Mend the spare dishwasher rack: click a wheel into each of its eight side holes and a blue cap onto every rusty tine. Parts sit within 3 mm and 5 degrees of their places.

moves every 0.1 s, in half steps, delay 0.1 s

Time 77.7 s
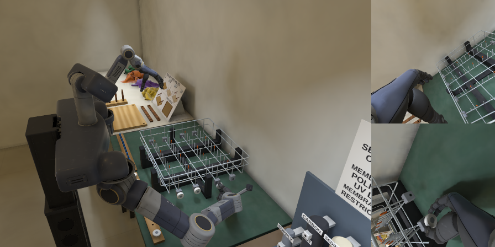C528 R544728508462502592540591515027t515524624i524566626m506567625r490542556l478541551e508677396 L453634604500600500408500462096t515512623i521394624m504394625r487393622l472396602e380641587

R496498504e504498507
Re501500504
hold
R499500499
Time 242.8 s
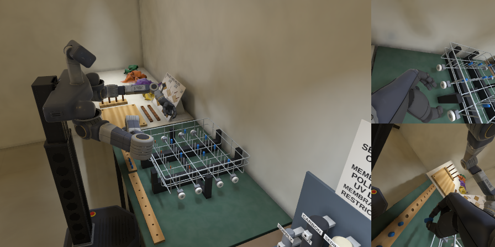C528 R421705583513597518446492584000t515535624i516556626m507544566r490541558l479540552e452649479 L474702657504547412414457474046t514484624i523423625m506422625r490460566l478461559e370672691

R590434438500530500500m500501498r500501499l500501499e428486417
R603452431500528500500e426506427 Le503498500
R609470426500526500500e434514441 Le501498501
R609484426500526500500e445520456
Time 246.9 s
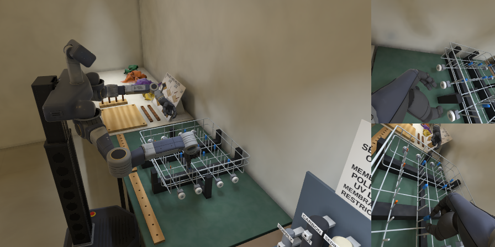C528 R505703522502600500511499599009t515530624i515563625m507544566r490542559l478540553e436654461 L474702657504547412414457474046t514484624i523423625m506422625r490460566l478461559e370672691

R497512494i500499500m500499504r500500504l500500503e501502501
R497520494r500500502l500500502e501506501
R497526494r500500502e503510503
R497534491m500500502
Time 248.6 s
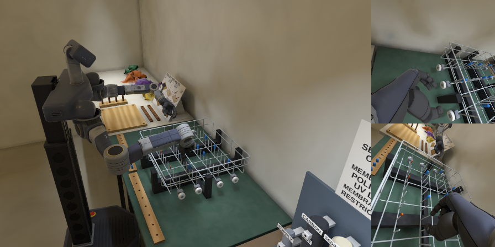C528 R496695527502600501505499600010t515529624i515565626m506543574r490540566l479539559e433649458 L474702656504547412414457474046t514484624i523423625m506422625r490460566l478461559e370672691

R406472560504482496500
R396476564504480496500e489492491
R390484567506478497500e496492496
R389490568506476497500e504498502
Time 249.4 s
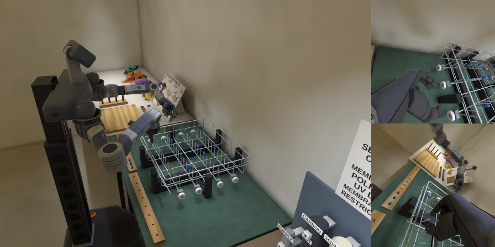C528 R451687557507599508473494596010t515529624i515565626m506543574r490540566l479539559e431646457 L474702657504547412414457474046t514484624i523423625m506422625r490460566l478461559e370672691

R396544564506472495500e552512544 Le503498500
R406564558506470495500e556524554 Le503498500
R423588547507470496500e549542555
R441606536507472496500e537560548
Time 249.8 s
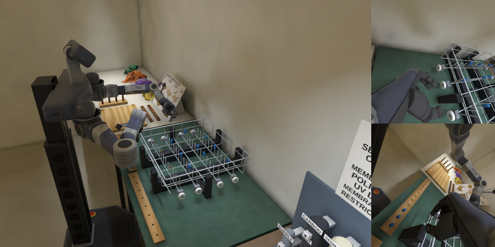C528 R429697572510599513452493588010t515529624i515565626m506543574r490540566l479539559e443648467 L474702657504547412414457474046t514484624i523423625m506422625r490460566l478461559e370672691

R455612525506476495500e524568543
R465608519506480495500e514562536
R477590511504488496500
R487568504501494499500
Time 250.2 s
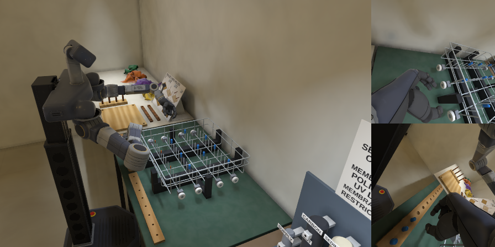C528 R418721579510598519436491577010t515529624i515565626m506543574r490540566l479539559e449661477 L474702657504547412414457474046t514484624i523423625m506422625r490460566l478461559e370672692

R493536501501496499500
R497510500
hold
hold
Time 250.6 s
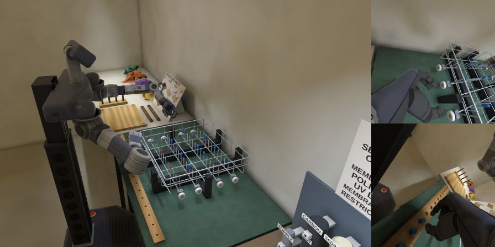C528 R417731580510597521434491574010t515529624i515565626m506543574r490540566l479539559e449667478 L474702657504547412414457474046t514484624i523423625m506422625r490460566l478461559e370672691

R497510497
R493522496
R494528497
R496526498t500505500i500495500
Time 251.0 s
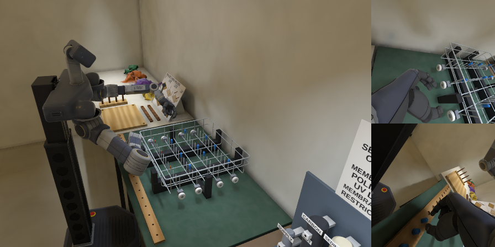C528 R416734580510597521434491574010t515529624i515565626m506543574r490540566l479539559e448668478 L474702657504547412414457474046t514484624i523423625m506422625r490460566l478461559e370672691

R499520499i500494500
R499512499t499505500i500493500
Rt500505500i501493500
Rt500505500i501493500
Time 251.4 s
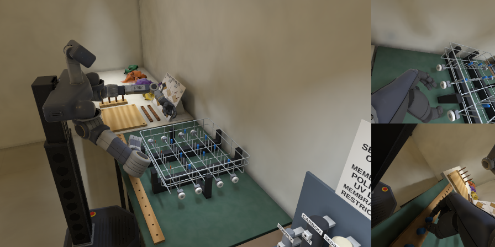C528 R416738580510597521434491574002t515534625i516559626m506543574r490540566l479539559e448671479 L474702657504547412414457474046t514484624i523423625m506422625r490460566l478461559e370672692

Rt500501499i500497499
Rt501505498i501493497m500500499r500500499
Rt501510496i502489495m501500497r500500497l500500497
R499498499
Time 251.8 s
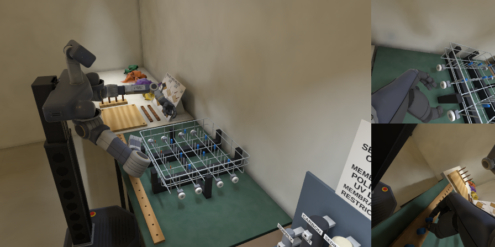C528 R416738580510597521434491574001t515534624i516557626m506543574r490540566l479539559e448671479 L474702657504547412414457474046t514484624i523423625m506422625r490460566l478461559e370672692

R499480499t501511497m500500497r500500497l501500497
R499456499m500500497r500500497l501501498
R499436499m500500497l501501498e511462500
R499420499500498500500m500500497r500500497l500500498
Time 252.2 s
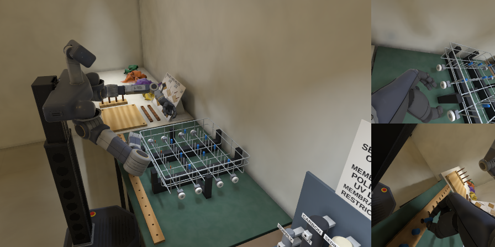C528 R416729580510597521434491574000t515535624i516556625m506544569r490540561l479540555e449666478 L474702657504547412414457474046t514484624i523423625m506422625r490460566l478461559e370672691

R501402501500496500500m500500497l500500498
R504388502500496500500m500500497r500501497l500500498
R508380500500494500500e510440502
R520380501499492501500m500500497r500501498l500501498
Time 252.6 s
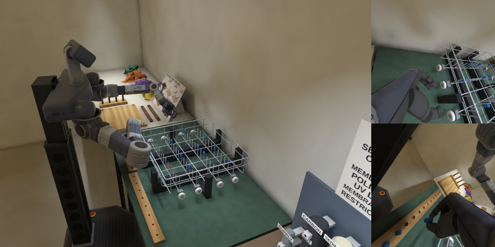C528 R417709580510597521432491573000t515535624i516556625m507544566r490540559l479540553e451658478 L474702657504547412414457474046t514484624i523423625m506422625r490460566l478461559e370672691

R548396507499490501500
R580418515500488500500
R605456519500486500500m500501499r500501499l500501499e516502529
R617496520500486500500e517514533
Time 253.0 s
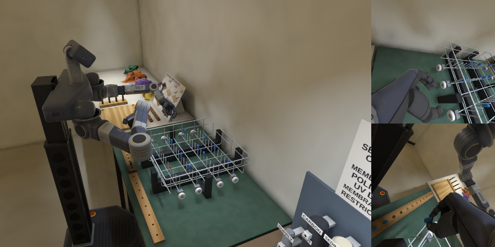C528 R430688582508597521426492567000t515535624i516556625m507544564r490541557l478541551e453650480 L474702657504547412414457474046t514484624i523423625m506422625r490460566l478461559e370672691

R607528518500488500500e516528534
R587544514500490500500r499501499e514528536
R561548509
R534544504500498497500
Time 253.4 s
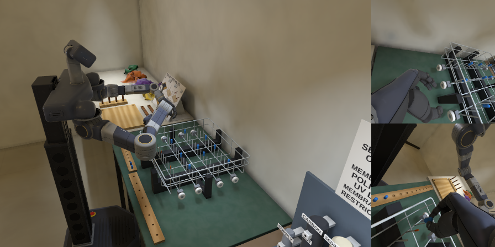C528 R452695586505597522420491560000t515535624i516556625m507545563r490542556l478542551e456655487 L474703657504547412414457474046t514484624i523423625m506422625r490460566l478461559e370672691

R514526500
R501508499
R499500499500500500500
hold
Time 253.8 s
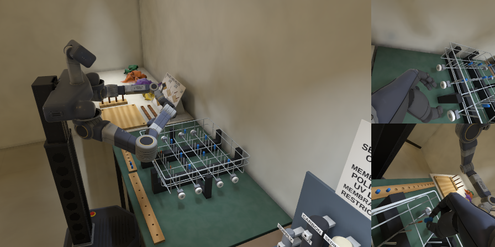C528 R455699587506597522420492559000t515535624i516556625m507545563r489542556l478542551e457658489 L474702657504547412414457474046t514484624i523423625m506422625r490460566l478461559e370672692

hold
R497506497499500499500
R497512497497500497500
R497518497
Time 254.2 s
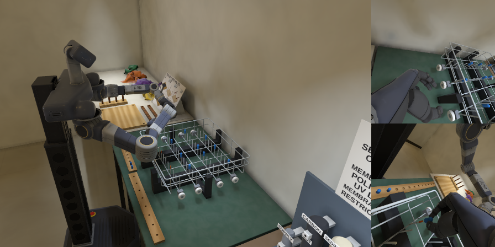C528 R455700587506598521420493559000t515535624i516556625m507545563r489542556l478542551e457658489 L474702657504547412414457474046t514484624i523423625m506422625r490460566l478461559e370672692

R499522499
R500526497e499508501
R499526499
R499516499
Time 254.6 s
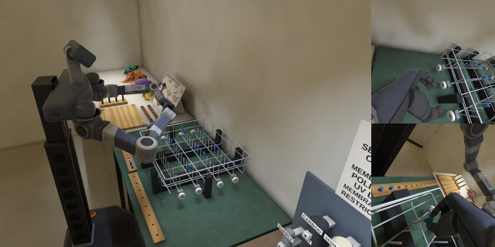C528 R456706587507598520420493559000t515535624i516557625m507545563r489542556l478542551e457660490 L474702657504547412414457474046t514484624i523423625m506422625r490460566l478461559e370672692

hold
R497500497
hold
Rt501508498i501493498
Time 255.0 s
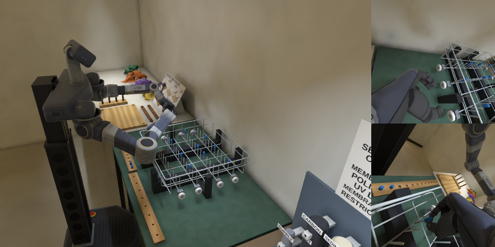C528 R455707587507598520420493559000t515536624i516557625m507545563r489542556l478542551e456661490 L474702657504547412414457474046t514484624i523423625m506422625r490460566l478461559e370672691

R500496497t500503499i500498499
R500494497t500499500i500501500
Rt500498500i500502500
R499496499499500499500t500496500i500503500
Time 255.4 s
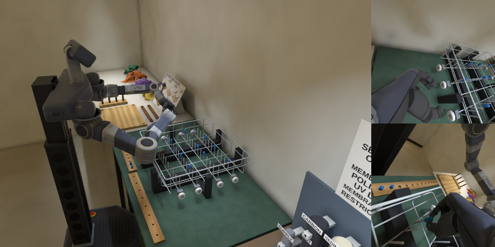C528 R456707587507598520420493559003t515534624i516559626m507545563r489542556l478542551e456661490 L474702657504547412414457474046t514484624i523423625m506422625r490460566l478461559e370672691

R499488499489500502500t500496500i499503500
R503480497479500506500i499503500m500500501r500500501l500500501
R513480496476500509500m500500502r500500503l500498504
R517486492476500509500i500502500m500499507r500499504l500499503
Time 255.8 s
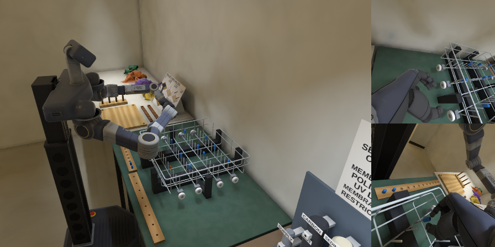C528 R456704586504599509420497560008t515531624i515562626m507545564r489542556l478542551e458657493 L474702657504547412414457474046t514484624i523423625m506422625r490460566l478461559e370672691

R512496492484500507500m500499504r500498507l501499504
R504506493m500498505r500500504
R500512494m500499504r500500504l501498504
R500516494e500502500
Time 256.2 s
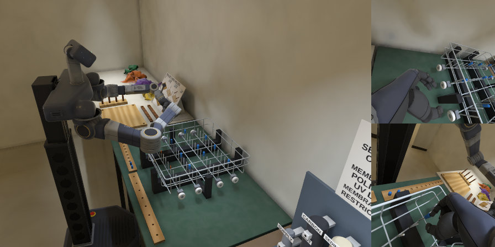C528 R459703585499600500420499560008t515530624i515563626m507543570r490541563l478540556e461654499 L474702657504547412414457474046t514484624i523423625m506422625r490460566l478461559e370672691

R503524494r500499503l501499503
R506530492m499501502
hold
R505528490496500496500
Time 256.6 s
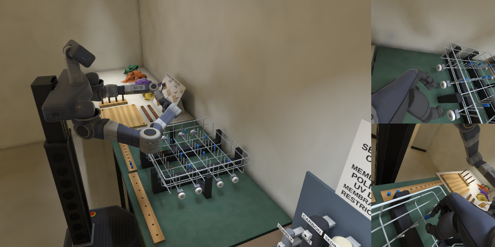C528 R458704585498600502420497560007t515530624i515562625m506543573r490540566l479539559e460654498 L473702657504547412413457474046t514484624i523423625m506422625r490460566l478461559e370672691

Ri499502501
Ri499503501
R506526492t500499500i499505501
R503512492m500500501
R499494496t500499500i499505502
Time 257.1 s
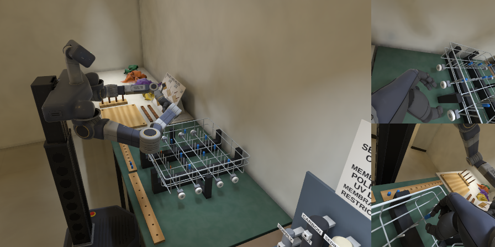C528 R458704585498600501420498560008t515530624i515563625m506543574r490540566l479539559e460655498 L474702657504547412414457474046t514484624i523423625m506422625r490460566l478461559e370672691

R490474495t500499500
R479454492500500497500e498474486
R461442485503504497500i500498499e494468473
R444440478506506497500e489474461
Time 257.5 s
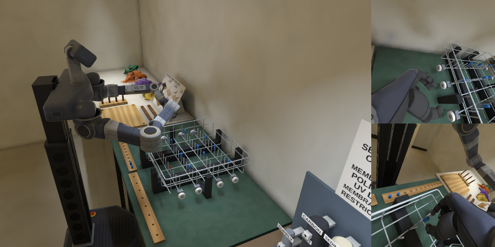C528 R456697584500600500420500560011t515529624i515567626m506543574r490540566l479539559e460651497 L474702657504547412414457474046t514484624i523423625m506422625r490460566l478461559e370672691

R425450472509508497500e482480448
R408464466510510496500e475488435
R397488460513512496500e466500428
R395514461513512496500e460512428 Le503498500
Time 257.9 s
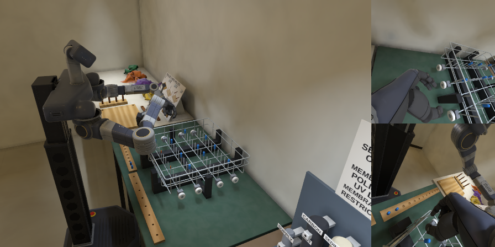C528 R438688578504600507425498566010t515529624i515565625m506543574r490540566l479539559e456646486 L474702657504547412414457474046t514484624i523423625m506422625r490460566l478461559e370672691

R411554466513512496500e460532439
R436586475513512496500e461548452
R462604486511510498500e465558462
R482610492509506497500e471560478
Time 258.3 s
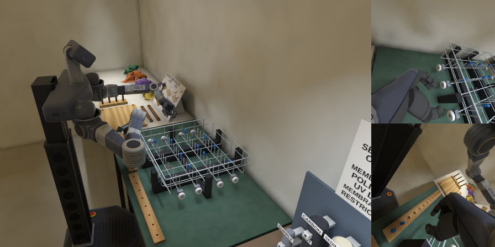C528 R421702572508598516431494572010t515529624i515565625m506543574r490540566l479539559e447652472 L474702657504547412414457474046t514484624i523423625m506422625r490460566l478461559e370672692

R492608494506504497500e475556485
R494600497504504499500e479552492
R497580497e483542497
R497558497501502499500e489530500
